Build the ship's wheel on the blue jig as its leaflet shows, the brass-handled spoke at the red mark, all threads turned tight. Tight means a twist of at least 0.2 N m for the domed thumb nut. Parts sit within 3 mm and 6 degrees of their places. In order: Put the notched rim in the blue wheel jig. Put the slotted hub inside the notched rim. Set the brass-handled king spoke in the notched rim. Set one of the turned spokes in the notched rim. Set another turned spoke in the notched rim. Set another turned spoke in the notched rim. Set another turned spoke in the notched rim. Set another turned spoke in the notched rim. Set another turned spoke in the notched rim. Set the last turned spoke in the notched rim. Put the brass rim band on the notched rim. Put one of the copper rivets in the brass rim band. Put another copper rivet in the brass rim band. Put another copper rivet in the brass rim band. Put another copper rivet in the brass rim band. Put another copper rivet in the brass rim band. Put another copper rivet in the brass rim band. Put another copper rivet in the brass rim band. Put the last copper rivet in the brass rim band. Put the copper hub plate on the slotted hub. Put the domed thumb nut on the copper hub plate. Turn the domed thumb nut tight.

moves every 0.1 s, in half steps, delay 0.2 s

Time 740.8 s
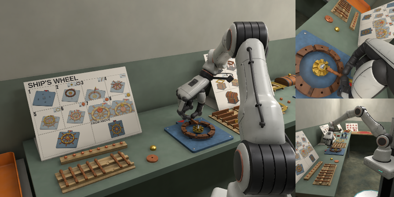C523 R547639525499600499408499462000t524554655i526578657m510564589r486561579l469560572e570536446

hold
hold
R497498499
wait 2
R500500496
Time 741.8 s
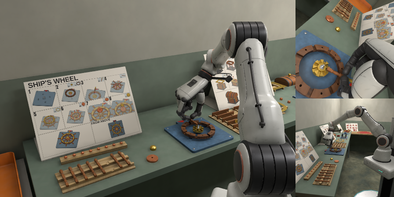C523 R546640524500600500408500460000t524554655i526578657m510564589r486561579l469560572e570536446

R497504497
R498504496
R498504496
R498502496
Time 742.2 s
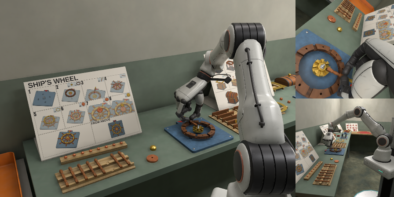C523 R545641524500600500409500458000t524554655i526578657m510564589r486561579l469560572e569537447

R498502496
R500504496
hold
hold
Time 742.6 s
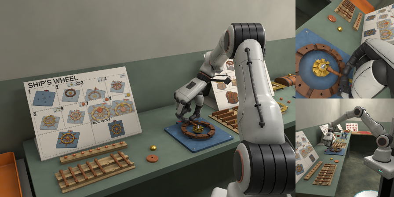C523 R545642524500600500409500458000t524554655i526578657m510564589r486561579l469560572e569537447

hold
Rt501504499i501497499
Rt500501500i500499500
Rt500499500i500501500
Rt500498500i500502500
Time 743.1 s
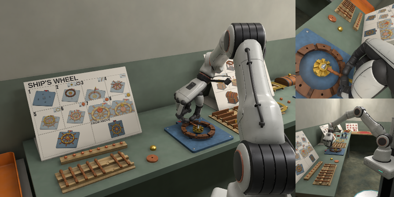C523 R545642523500600500409500458000t524554655i526578656m510564589r486561579l469560572e569537447

Rt500497499i500504500
Rt500496500i499504500
Rt500498500i499504500
Ri499503500
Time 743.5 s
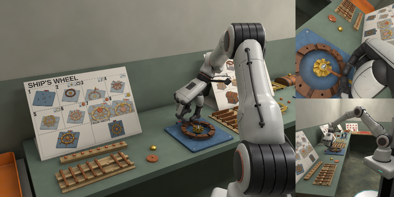C523 R545643523500600500409500458000t524552655i526579656m510564589r486561579l469560572e569537447

hold
Ri499502501
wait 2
R497482497i500500501r501500500l499500500
R490466492
